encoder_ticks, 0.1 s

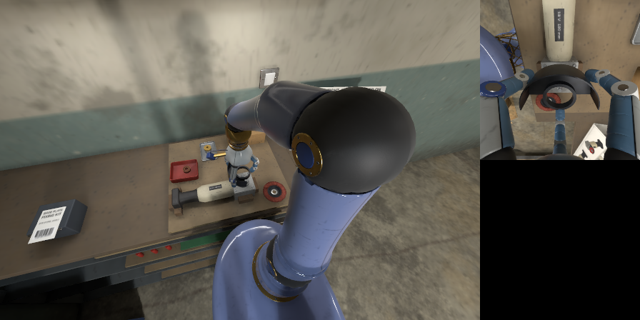R joints -9 2 -2 127 1 52 39, 379 45 151, 0 1 -100, 85 -52 0, 88, tips 0 -53 147, 45 26 146, -43 25 147. Torso joints 579. Base. Head -14 52. Camera 13 132 697, 60 -15 -78, -25 -97 0
1944,2065,2031,3492,2054,2634,2486,88,0,-53,147,45,26,146,-43,25,147,579,0,0,2048,1885,2635

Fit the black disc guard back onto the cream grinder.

1946,2074,2030,3499,2055,2618,2483,73,0,-36,145,23,13,142,-21,12,142,579,0,0,2048,1884,2635
